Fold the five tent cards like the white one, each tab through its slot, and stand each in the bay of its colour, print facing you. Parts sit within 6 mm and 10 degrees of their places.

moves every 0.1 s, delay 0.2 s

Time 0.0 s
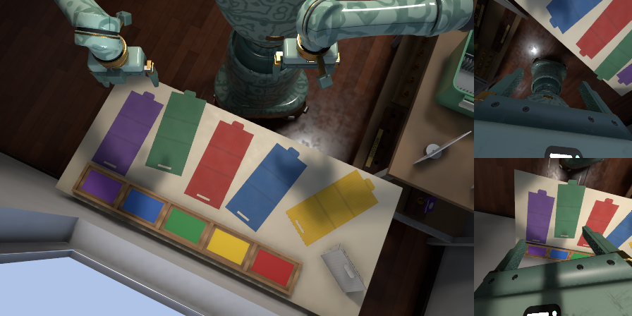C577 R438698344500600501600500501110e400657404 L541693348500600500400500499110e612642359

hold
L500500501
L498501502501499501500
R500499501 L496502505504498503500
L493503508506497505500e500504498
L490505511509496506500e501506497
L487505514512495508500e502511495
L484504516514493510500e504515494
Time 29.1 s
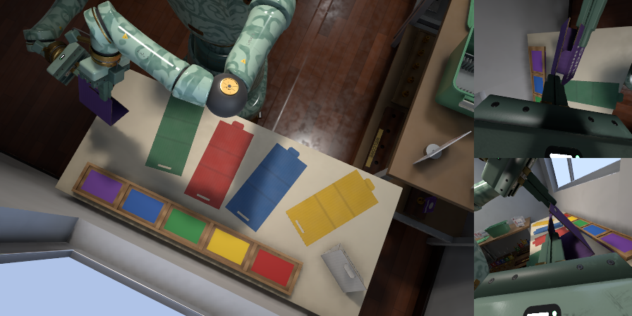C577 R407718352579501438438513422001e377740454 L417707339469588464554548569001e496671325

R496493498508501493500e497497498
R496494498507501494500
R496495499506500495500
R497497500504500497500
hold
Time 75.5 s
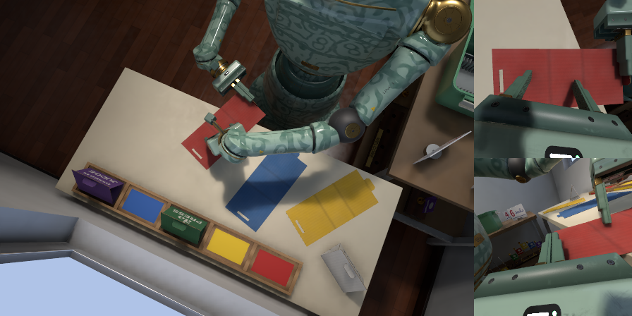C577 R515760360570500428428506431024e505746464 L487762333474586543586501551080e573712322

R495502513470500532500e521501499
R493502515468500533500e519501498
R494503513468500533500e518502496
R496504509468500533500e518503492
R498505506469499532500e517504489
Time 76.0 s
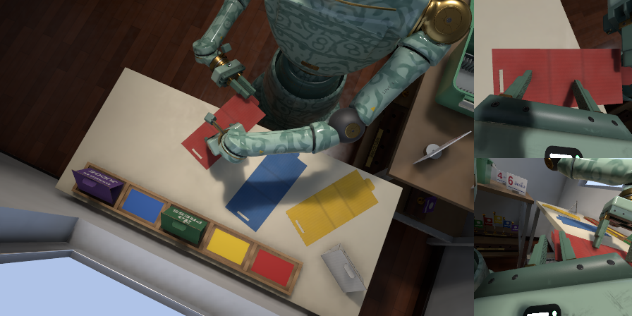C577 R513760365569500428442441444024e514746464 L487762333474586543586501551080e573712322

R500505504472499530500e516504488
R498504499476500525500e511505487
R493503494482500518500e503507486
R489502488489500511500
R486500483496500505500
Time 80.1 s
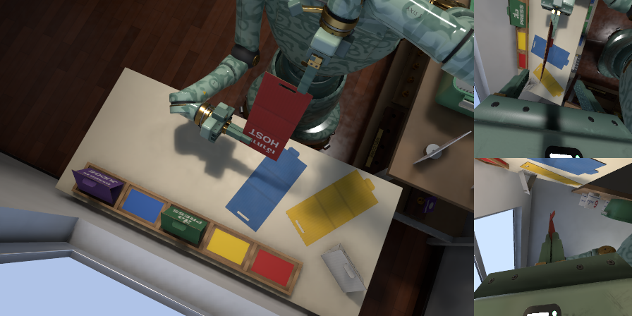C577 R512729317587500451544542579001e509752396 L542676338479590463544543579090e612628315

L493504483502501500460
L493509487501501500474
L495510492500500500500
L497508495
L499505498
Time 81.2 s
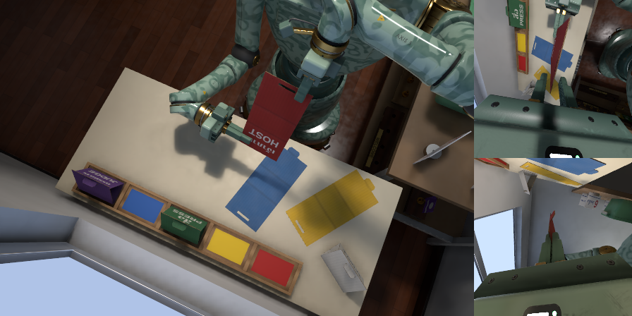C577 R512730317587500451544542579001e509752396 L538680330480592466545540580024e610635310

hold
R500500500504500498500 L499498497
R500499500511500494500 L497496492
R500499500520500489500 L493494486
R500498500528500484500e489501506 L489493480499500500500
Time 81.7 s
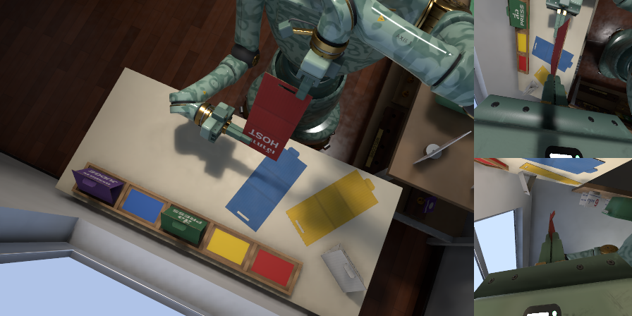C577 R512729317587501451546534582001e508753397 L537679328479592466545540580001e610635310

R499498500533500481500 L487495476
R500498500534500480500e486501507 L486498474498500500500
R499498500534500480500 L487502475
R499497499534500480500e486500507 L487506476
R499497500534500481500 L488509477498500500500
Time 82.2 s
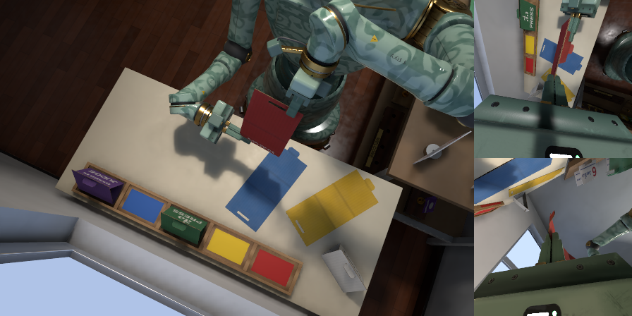C577 R512729317587500451546466582001e501753401 L530677315479591465545541579001e608640308

R500497500535500480500e485499506 L489512478
R500497500534500480500 L489515480
R499497499534500480500 L490517481
R499497500534500480500e485498506 L492519484498500500500
R499497500534500480500 L494521487
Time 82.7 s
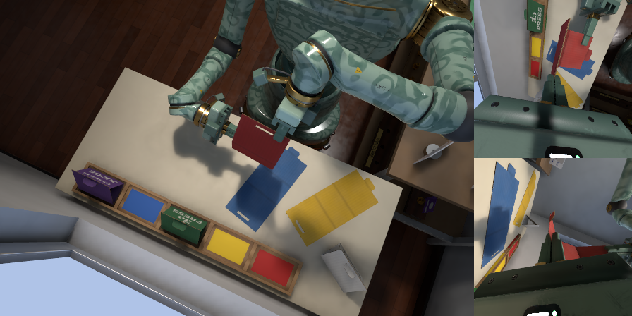C577 R512728316587501451522411539001e492753404 L524683303478591464544542579001e604649304

R500497500534500480500e486497506 L495522490
R499497500534501480500 L496522493498501499500
R499497500533501480500 L498522496
R499497500534500480500e486496505 L500522498
R499497500533500480500 L502521500
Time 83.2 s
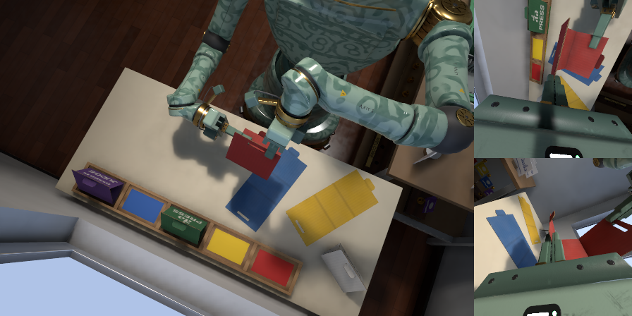C577 R512727316587501451487404474001e483750408 L521695298476589462544545578001e602658301

R499497500534501479500 L503521503499501499500e501516496
R498497500532501481500 L504518505498501499500
R498497500528500483500 L505515506
R498498500522500486500e491496502 L505511505
R498498501516500489500 L504508504
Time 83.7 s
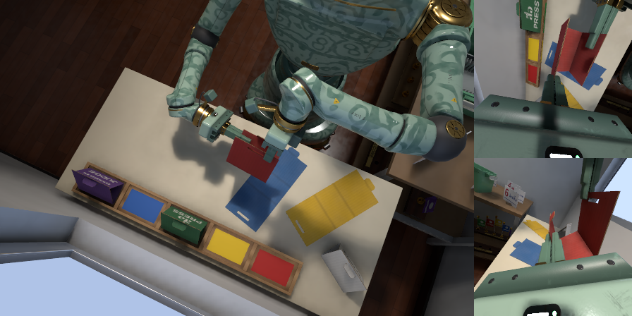C577 R512726315587502452460446426001e475747410 L521705300476589461543546577001e603665299

R498498501510500493500 L504504503
hold
L502500500499500499500
hold
hold
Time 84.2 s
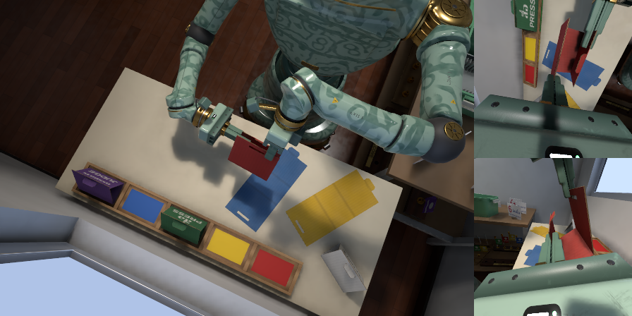C577 R512726315588501452455465418001e472746410 L522708301476589461543546578001e603666299

R498498501500500499500
R499495501504501496500
R498492501508501494500
R498491500511500493500
R497490500511500493500
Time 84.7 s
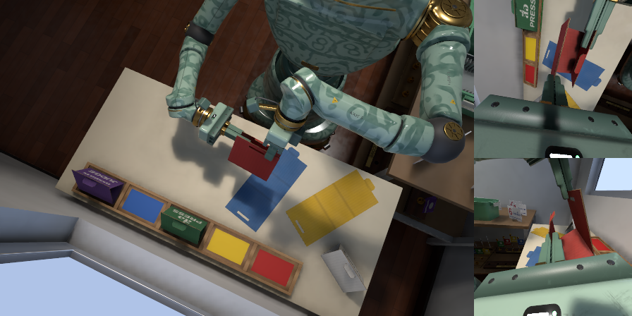C577 R512724315587501451453473416001e471745410 L522708301476589461543546577001e603666299

R497490499511501493500
R497490499511501493500e495496498
R497490499511500493500
R497491498510500493500
R496493498509501494500
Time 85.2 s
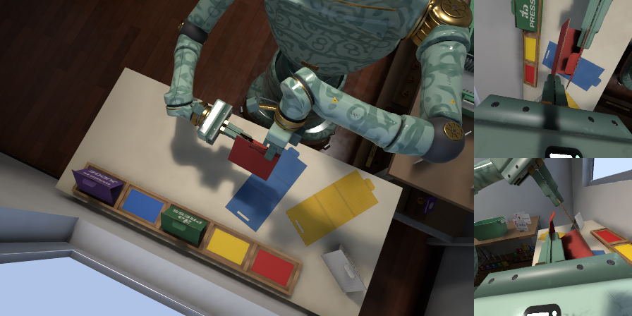C577 R512720314587501451451499413001e467742409 L522708301476589461543546577001e603666299

R496494499507501495500
R497494499506500496500
R497494498507500496500
R496494498508501495500
R496494498509501494500
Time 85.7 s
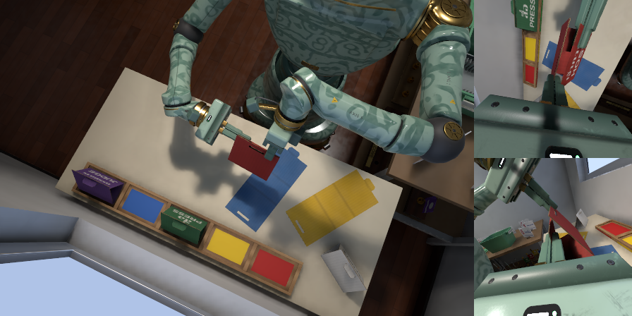C577 R511717312587501451452518414001e463739407 L522708301476589461543546577001e603666299

R496494497509500494500
R495494497507500495500
R496496499504500497500
R497497500501501499500
R498498501
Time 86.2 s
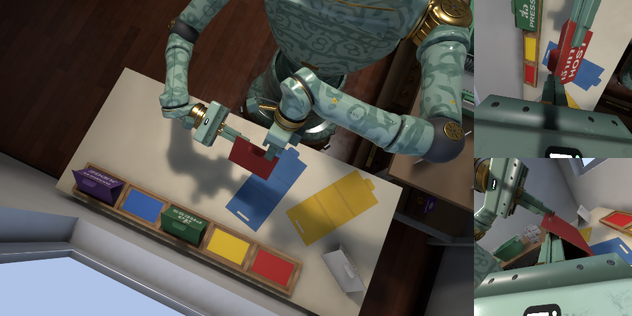C577 R510715311587501451454535418001e461736406 L522708301476589461543546577001e603666299

hold
R500499500500500500500
hold
R500499501
hold
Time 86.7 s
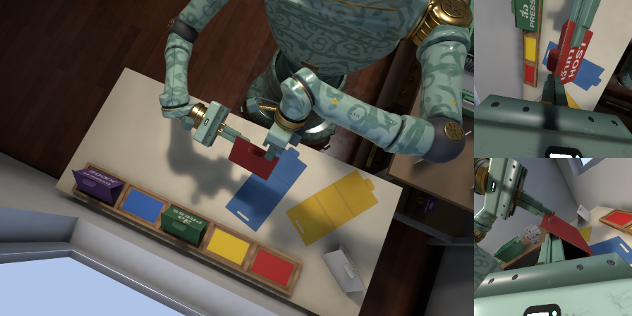C577 R510715310587501451454535418001e460736406 L522708301476589461543546578001e603666299

R500499501500500500500
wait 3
R500499500500500500511
R499499501
R497499501499500500500
R496498502
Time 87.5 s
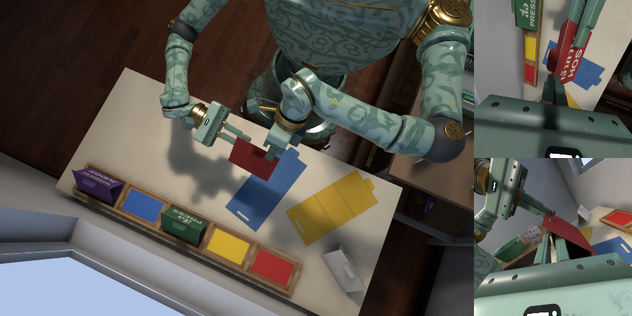C577 R510715310587501451454535419011e460736406 L522708301476589460543546577001e603666299

hold
R498500502
R496500503
R490499506
R483499510
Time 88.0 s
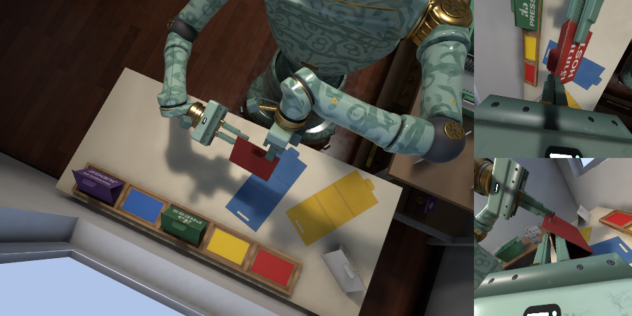C577 R508714311587500451454534418012e460736407 L522708301477589460544546577001e603666299

R476499514 L507501493
R472499517 L516505481501499499500
R470501523499501501500 L526509467502497499500
R468504532497501502500e493496533 L533512457502496499500
R479508541494502503500e500501543 L536513452502496499500
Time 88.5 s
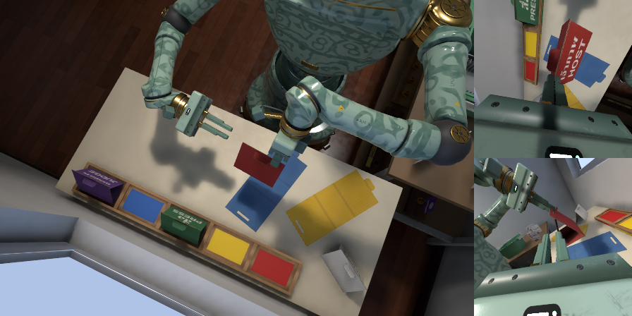C577 R495714320587501450453534419012e454733416 L529710293478589461542545579001e610669297

R498514547492503505500e509506553 L536515451502497498500
R512518550490504507500e518509557 L532517450502497498500
R518518549489504507500e527510557 L525520448501496499500
R520518548489504507500e535509554 L513523451
R521519549489504507500e542506554 L500525457500499499500
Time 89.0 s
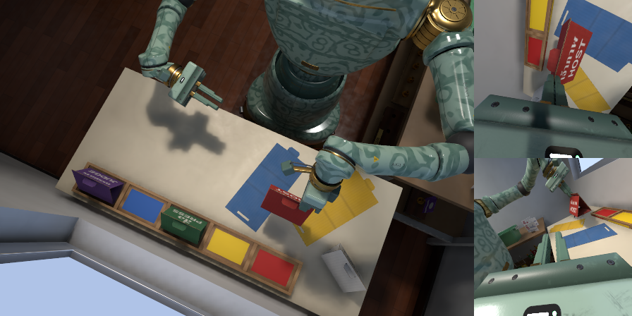C577 R493722344583501444445516418012e461736445 L546719265483591463538540583001e626679296

R520518546490504507500e545503549 L493521468
R518516541491503506500e544500541 L491515478
R515512533492502505500e537498531 L493509488
R511508523494502504500e528497521 L496503496
R507505514e516497511
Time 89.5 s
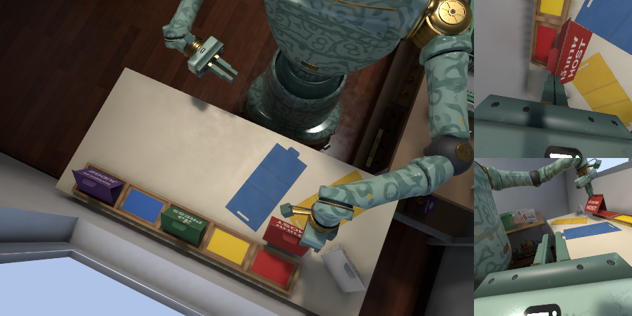C577 R502730366578501438438496422012e480737466 L544729249484592464538539584001e620686296

hold
hold
hold
L499500499
L496500492
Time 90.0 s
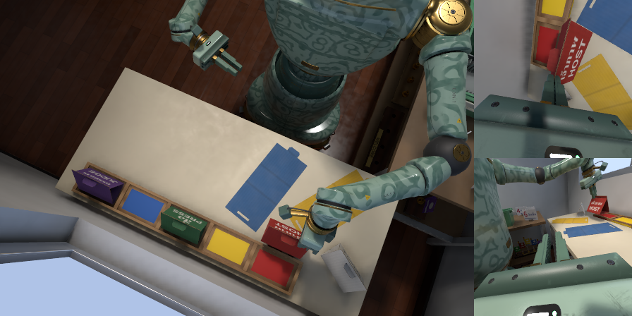C577 R504732370577500437437492423012e488736472 L544729248484592463538540583001e619686296

L493501483499499501500
L490503476
L489504471
L487506469499500500500
L487509471
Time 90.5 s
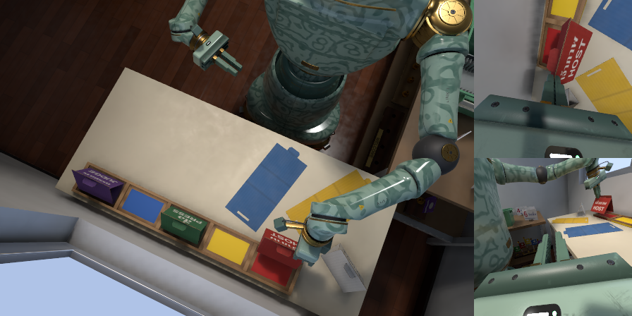C577 R504732370577500437437492423012e488736472 L540731238484591463537541584001e609687297

L491511480
L495512489
L498511495
L499509498
L500507500
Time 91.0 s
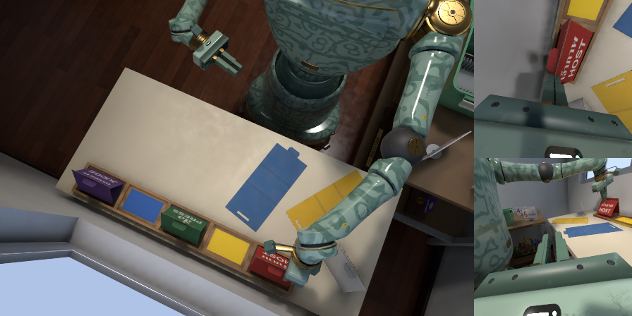C577 R504732370577500437437492423012e488736472 L535737228484591462537541583001e595688301

L500505500
hold
hold
hold
L501499501500500500515
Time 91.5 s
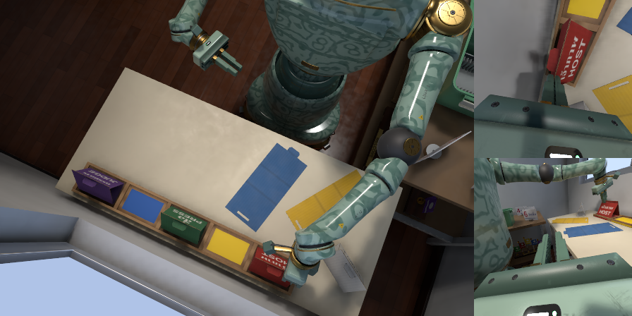C577 R504732370577500437437492423012e488736472 L535739228484591462536542583001e594689301

hold
hold
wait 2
L500499501
L500497501
L501495502
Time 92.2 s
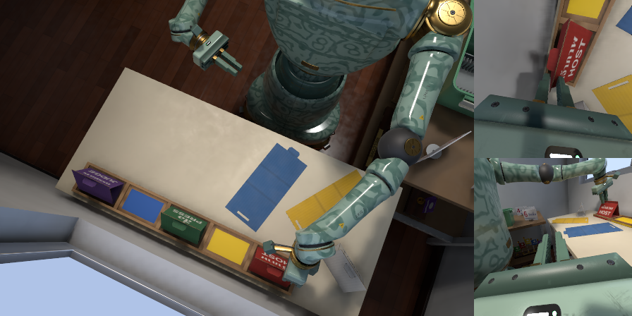C577 R504732370577500437437492423012e488736472 L535739228484591462537542583016e595689301

L502491503
L503487505
L502482512501501500500
L501477521503502500500
L496482534508504500500
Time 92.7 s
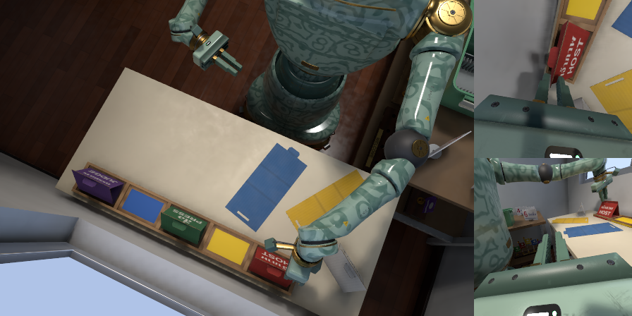C577 R504732370577500437437492423012e488736472 L536735230484591462537542583016e598688300

L487496551515507501500e508498498
L481509560519510501500e501503500
L478515563521511500500
L479515560520510500500
L482513553518509501500
